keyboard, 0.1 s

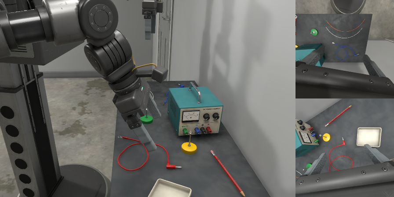R 17 319 500, 45 89 5, -12 11 -99, 110. L 13 187 971, 0 100 0, 16 0 99, 110. Base. Camera 455, 1 43 90, 100 -1 0

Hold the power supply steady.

R> d5 r5 w4 k1 q1
